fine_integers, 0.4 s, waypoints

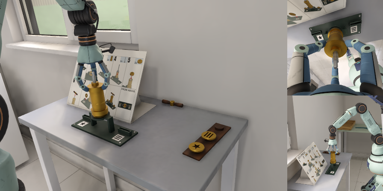R 439 114 189, 0 1 -100, -80 -60 0, 53, tips 0 -33 146, 30 18 146, -30 17 146. Base. Camera -166 -443 470, 79 47 -39, 48 -88 -8
43870,11417,18947,-28052,14063,92,5258,0,-3348,14619,3035,1814,14609,-2952,1691,14621,0,0,0

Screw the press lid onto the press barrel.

43964,11456,18847,-26787,16335,87,3926,0,-3442,14618,2958,1805,14609,-2825,1717,14619,-6,-6,-1
